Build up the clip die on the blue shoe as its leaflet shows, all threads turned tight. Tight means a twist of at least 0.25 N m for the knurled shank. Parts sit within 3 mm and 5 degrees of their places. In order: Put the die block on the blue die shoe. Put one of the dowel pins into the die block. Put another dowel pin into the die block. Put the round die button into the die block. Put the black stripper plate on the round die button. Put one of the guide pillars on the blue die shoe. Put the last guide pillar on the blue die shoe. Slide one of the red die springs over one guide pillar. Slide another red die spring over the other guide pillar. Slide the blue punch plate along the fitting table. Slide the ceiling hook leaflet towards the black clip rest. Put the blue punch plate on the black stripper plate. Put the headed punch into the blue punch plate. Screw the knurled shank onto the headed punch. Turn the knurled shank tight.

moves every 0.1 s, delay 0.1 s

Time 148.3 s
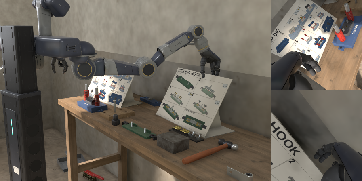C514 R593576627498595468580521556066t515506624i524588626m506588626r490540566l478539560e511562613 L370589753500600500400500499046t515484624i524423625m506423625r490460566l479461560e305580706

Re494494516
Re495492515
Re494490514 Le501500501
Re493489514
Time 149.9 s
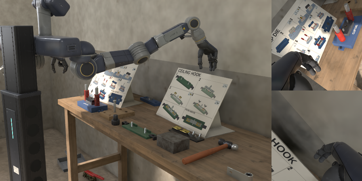C514 R589565634500595468582518554066t515506624i524588626m506588626r490540566l478539560e502547631 L370589753499600500400499499046t515484624i524423625m506423625r490460566l479461560e305580706

R458490531501505497500
R458493533501506497500
R458497534500506498500
R459501535500505499500e464512526
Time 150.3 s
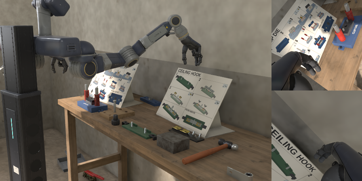C514 R571561649503595470587512548066t515506624i524588626m506588626r490540566l478539560e488554648 L370590753500600500400500499046t515484624i524423625m506423625r490460566l479461560e305580706

R460504536500505499500
R462508537500506500500
R465512537500506500500
R468517538500505501500
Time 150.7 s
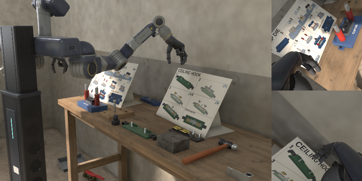C514 R553563665503595470591510540066t515506624i524588626m506588626r490540566l478539560e473560658 L370590753500600500400500499046t515484624i524423625m506423625r490460566l479461560e305580706

R472521538501505502500
R477526539501505503500
R481529539501505504500
R484532538502504504500e490503503
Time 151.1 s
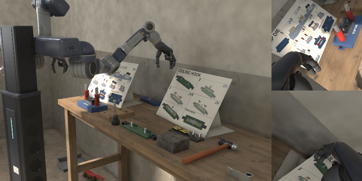C514 R539574685497596471594513532066t515506624i524588626m506588626r490540566l478539560e462567662 L370590753500600500400500499046t515484624i524423625m506423625r490460566l479461560e305580706

R487534537504503504500
R490536536505502504500
R492538535505501504500
R494539533506500503500
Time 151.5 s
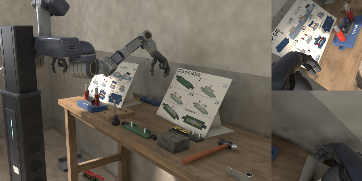C514 R534587701491596475594517529066t515506624i524588626m506588626r490540566l478539560e460568662 L370590753500600500400500499046t515484624i524423625m506423625r490460566l479461560e305580706

R495540532508500503500
R495539531509499502500
R495538529510497501500
R495535525511496501500
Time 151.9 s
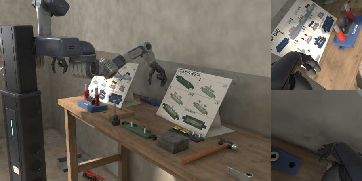C514 R531605716486598484593518531066t515506624i524588626m506588626r490540566l478539560e461572662 L370590753500600500400500499046t515484624i524423625m506423625r490460566l479461560e305580706

R495531521511496500500
R494527517511496499500
R494524514511496499500
R494520511510496499500
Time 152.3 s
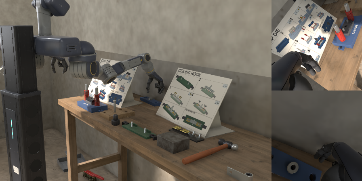C514 R528620727486599499591513539066t515506624i524588626m506588626r490540566l478539560e459580660 L370590753500600500400500499046t515484624i524423625m506423625r490460566l479461560e305580706

R494517508509497498500
R495513506508498498500
R496510504507498499500
R498505502
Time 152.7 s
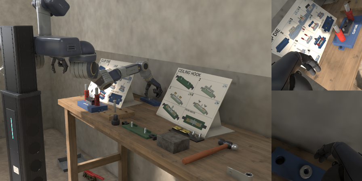C514 R526628733488599512589506545066t515506624i524588626m506588626r490540566l478539560e454587659 L370590753500600500400500499046t515484624i524423625m506423625r490460566l479461560e305580706

R499502500502499500500
hold
R500499498500500500500
hold
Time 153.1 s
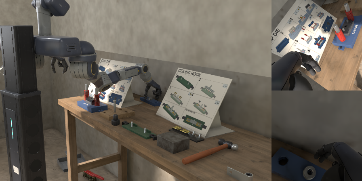C514 R525630734488598516589504546066t515506624i524588626m506588626r490540566l478539560e453589658 L370590753500600500400500499046t515484624i524423625m506423625r490460566l479461560e305580706

Re503503498
R500499498e508508495
Re512511492
Re513511491
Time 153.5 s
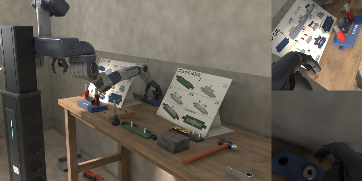C514 R525629734488598515589504546066t515506624i524588626m506588626r490540566l478539560e454591657 L370590753500600500400500499046t515484624i524423625m506423625r490460566l479461560e305580706

Re514510491
Re514508491
Re515507491
Re515506491
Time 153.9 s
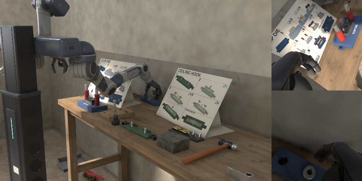C514 R525629734488598515589503546066t515506624i524588626m506588626r490540566l478539560e460596653 L370590753500600500400500499046t515484624i524423625m506423625r490460566l479461560e305580706

Re515504491
Re516503491
Re516503491
Re516501491
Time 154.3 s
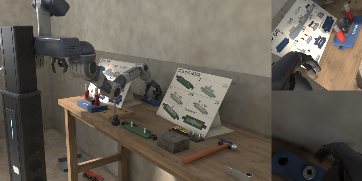C514 R525629734488598515589504546066t515506624i524588626m506588626r490540566l478539560e466598649 L370590753500600500400500499046t515484624i524423625m506423625r490460566l479461560e305580706

hold
hold
hold
hold
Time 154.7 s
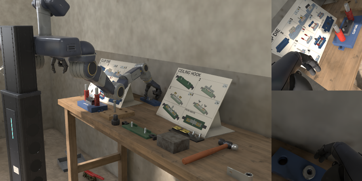C514 R525630733488598515589504546066t515506624i524588626m506588626r490540566l478539560e470599647 L370590753500600500400500499046t515484624i524423625m506423625r490460566l479461560e305580706

Re503499499
R500497500e507498497
R500496500501500499500e510498496
R501496500e513497494
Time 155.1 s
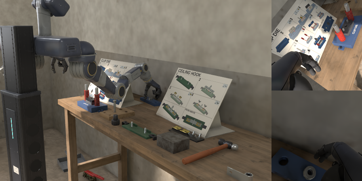C514 R525629734488598516589503546066t515506624i524588626m506588626r490540566l478539560e472599646 L370590753500600500400500499046t515484624i524423625m506423625r490460566l479461560e305580706

Re515496493
R500501498500500501500e515496493
R499503497e513496493
R500503496e509498495
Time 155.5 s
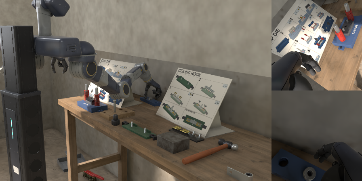C514 R525629734488598516589503546066t515506624i524588626m506588626r490540566l478539560e478598643 L370590753500600500400500499046t515484624i524423625m506423625r490460566l479461560e305580706

Re505498498
hold
R500499499500500500500
hold
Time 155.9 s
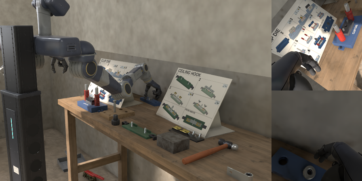C514 R525630734488598516589503546066t515506624i524588626m506588626r490540566l478539560e480598641 L370590753500600500400500499046t515484624i524423625m506423625r490460566l479461560e305580706

hold
Re504497500
Re510494497
Re514492494
Re515490494
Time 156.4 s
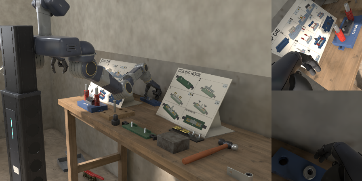C514 R525630734488598515589503546066t515506624i524588626m506588626r490540566l478539560e482597640 L370590753500600500400500499046t515484624i524423625m506423625r490460566l479461560e305580706

Re515489495
Re514488495
Re514486496
Re513485496
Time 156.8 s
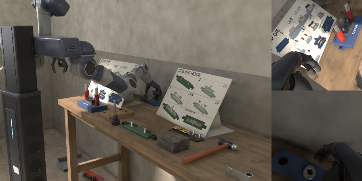C514 R525630734488598515589503546066t515506624i524588626m506588626r490540566l478539560e489592637 L370590753500600500400500499046t515484624i524423625m506423625r490460566l479461560e305580706

R500499498e512485497
Re511484498
Re510483498
Re509482499
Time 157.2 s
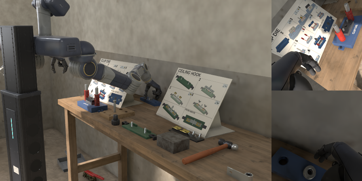C514 R525630734488598516589503546066t515506624i524588626m506588626r490540566l478539560e494586635 L370590753500600500400500499046t515484624i524423625m506423625r490460566l479461560e305580706

Re508482500
hold
hold
hold
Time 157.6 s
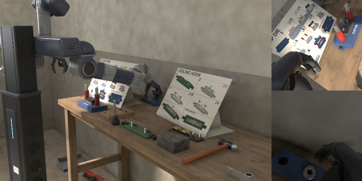C514 R525630734488598516589503546066t515506624i524588626m506588626r490540566l478539560e498579634 L370590753500600500400500499046t515484624i524423625m506423625r490460566l479461560e305580706

R498504500502499500500
R497508502504499500500
R497510501504499500500
R497509500503499500500
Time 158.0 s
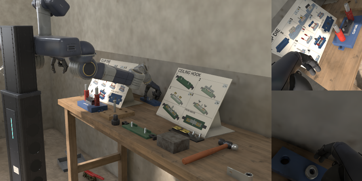C514 R525632735488598518588502547066t515506624i524588626m506588626r490540566l478539560e498581633 L370590753500600500400500499046t515484624i524423625m506423625r490460566l479461560e305580706

R499508499
R500506499
hold
hold
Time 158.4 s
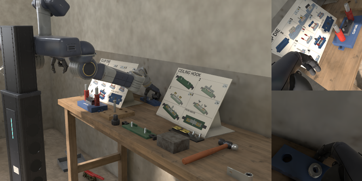C514 R524635735488597521588501548066t515506624i524588626m506588626r490540566l478539560e497584632 L370590753500600500400500499046t515484624i524423625m506423625r490460566l479461560e305580706

hold
Rt500507501i500496500m500495500
hold
Ri500496500m500495500
Rt500503500i500496500m500495500
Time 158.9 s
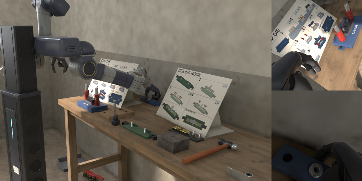C514 R524635735488597521588501548057t516512625i524584626m507584626r490540566l478539560e497584632 L370590753500600500400500499046t515484624i524423625m506423625r490460566l479461560e305580706

Rt499503500i500496500m500495500
Rt499498500i500495500m500498500
Rt500504499i500498499m500497499
Rt501517497i499493499m499491498r500501498l501501498
Rt502529494i499487498m499486496r500500497
Rt502530493i499485498m499484496r500500497l501500497
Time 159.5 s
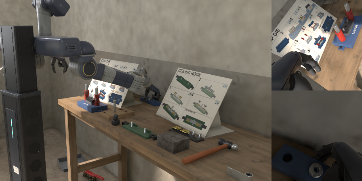C514 R524636735488597521588501548051t515514624i524581625m506581625r490540565l479539558e497584632 L370590753500600500400500499046t515484624i524423625m506423625r490460566l479461560e305580706

Rt502531493i499482498m500482496r500500497l500500498
Rr500500497l500500498
Ri498483497r500500497l501500498
Rt502532492r500500497l501501498
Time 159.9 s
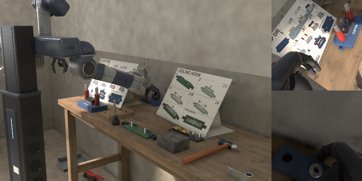C514 R524636735488597521588501548050t515515624i524579626m507580625r490540561l479540555e497584632 L370590753500600500400500499046t515484624i524423625m506423625r490460566l479461560e305580706

hold
Rr500501497l500500498
hold
R499497498l500501498
R500496498
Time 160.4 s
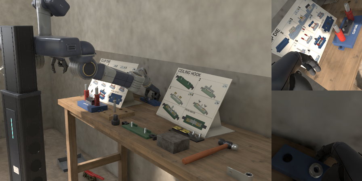C514 R524636735488597521588501548050t515515624i524580625m507580625r491541557l479540553e497584632 L370590753500600500400500499046t515484624i524423625m506423625r490460566l479461560e305580706

R501496497r499501499l500501499
R502496494
R505496491
R509496486r500502499
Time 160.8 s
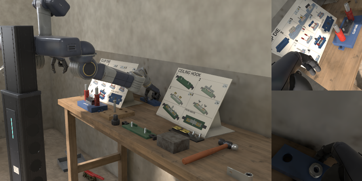C514 R524635735488597520588501548050t515515624i524580625m507580625r490542556l478541551e498584632 L370590753500600500400500499046t515484624i524423625m506423625r490460566l479461560e305580706

R513496481501501500500e510499486
R515496479501502499500
R515496478500502499500
R513496477500502500500
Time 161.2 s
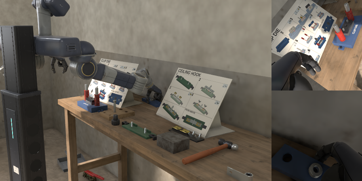C514 R528635729488597521588500547050t516514624i524580625m507580625r490543555l478541551e501585626 L370590753500600500400500499046t515484624i524423625m506423625r490460566l479461560e305580706

R512496476500502500500
R510496476500502500500
R508496476500502500500
R505496479500502500500
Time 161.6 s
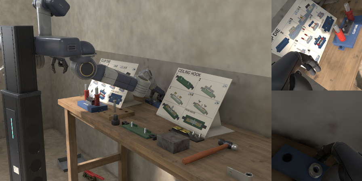C514 R532635720488597521589501545050t516515624i524580625m507580625r490543555l478541551e504587617 L370590753500600500400500499046t515484624i524423625m506423625r490460566l479461560e305580706

R503496483500502499500
R501496488
R501496493500501500500
hold
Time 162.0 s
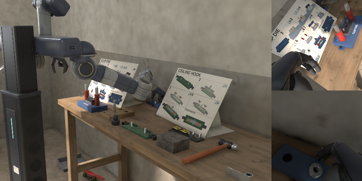C514 R533635713490597521590500543050t516515624i524580625m507580626r490543555l478541551e506589611 L370590753500600500400500499046t515484624i524423625m506423625r490460566l479461560e305580706

hold
R500496496 L510499492499499500500t500504500i500496500m500496500
R500496493 L521499485498498500500t500512500i500488500m500488500
R497496488501501500500e503499491 L528499480498497500500t500511500
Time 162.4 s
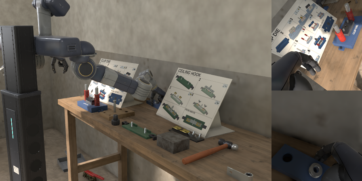C514 R533635713489597521591501542050t516515624i524580625m507580626r490543555l478541551e506589611 L371590752500600499400500499048t515485624i524422625m506422625r490460566l479461560e306581706

R494496483501502500500 L532498477497496500500
R489496480500503500500 L534498476496496499500e508498509
R485496480500503500500 L535499477496496499500
R481496481500502500500 L534499477496495499500
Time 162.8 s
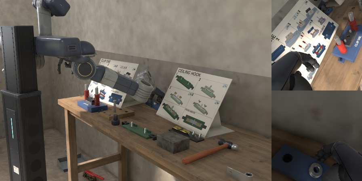C514 R531635707490597522592501540050t515515624i524580625m507580626r490543555l478541551e507590605 L386590743500600495400499493069t515496624i524411625m506411625r490460566l479461560e309581709

R479496482500502500500 L534499477496495499500
R477496483e499504488 L533499477496495499500e515497513
R477497484500501500500e500503489 L533499477496495499500e515495513
R477497484500501500500e498505491 L533499477496495499500e517495514
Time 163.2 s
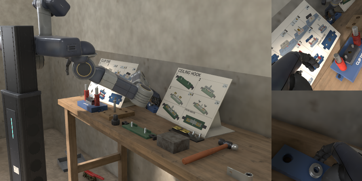C514 R522635699491597522593501537050t514515624i524580625m507580626r490543555l478541551e506594598 L401589733501599488401499486070t515496624i524411625m506411625r490460566l479461560e314580714

R477496484500501500500e498506491 L534499478496495498500e520496515
R479497482500501500500e498505489 L534500478495495498500e521496515
R482497480 L533499477495495499500
R489497476 L533499477496495499500
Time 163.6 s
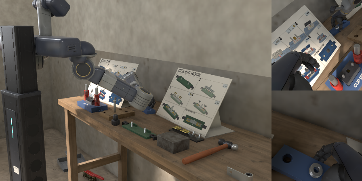C514 R512635692491597523594500535050t514515624i524580625m507580626r490543555l478541551e505597593 L417590724504598481402500478070t515496624i524411625m506411625r490460566l479461560e322578720

R495497474 L534499477497495498500
R501497472 L534499477497495498500e527495512
R503497472 L533499477496496498500e529493511
R505497472 L533499477496496498500e531494510
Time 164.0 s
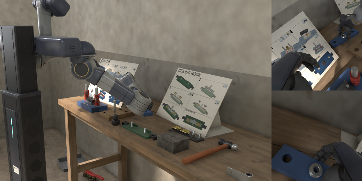C514 R510635680491597522594500535050t515515624i524580625m507580626r490543555l478541551e502600580 L435589713507597475404500470070t515496624i524411625m506411625r490460566l479461560e337574728

R505497474 L531500479497496498500e529493509
R505497477 L524500483498497499500e526495506
R503497481 L517499488499498499500e519497504
R502497486 L508499493
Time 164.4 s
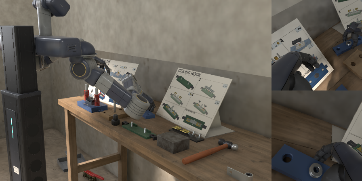C514 R512635671491597523594501535050t515515624i524580625m507580626r490543555l478541551e500600572 L446589705510595472406500466070t515496624i524411625m506411625r490460566l479461560e347572730

R501497491
R500498496
R499500498 L499499500
hold
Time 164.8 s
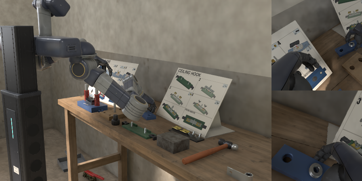C514 R513635667491597522594501535050t515515624i524580625m507580626r490543555l478541551e499600568 L449589704511595471406500465070t515496624i524411625m506411625r490460566l479461560e349572731

hold
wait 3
L499499498
hold
hold
